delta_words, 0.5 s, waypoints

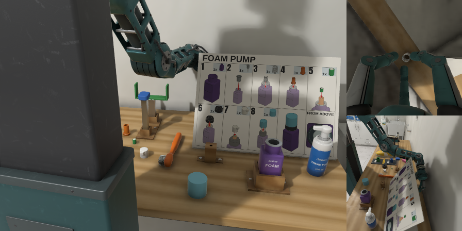R 202 435 965, 35 93 -10, -92 32 -23, 29, tips 0 -23 153, 20 12 152, -20 11 152. Base. Camera 482, 0 44 90, 100 1 0

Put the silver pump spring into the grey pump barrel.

R down 16 near 1 cw 3 tipleft 3 open 1t500500500i500501500m500501500 B500500500
